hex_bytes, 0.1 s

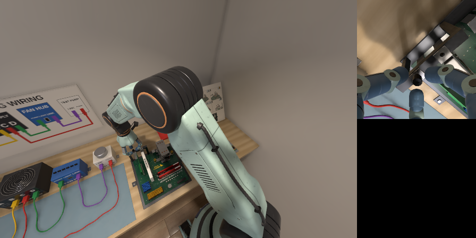R -253 583 351, 0 100 0, 69 0 -73, 23, tips 0 -19 146, 17 10 146, -17 10 147. Base. Camera 697, 0 70 71, 100 0 0

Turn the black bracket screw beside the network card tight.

80980980D800800800E7680080E801800800800800800800800800800
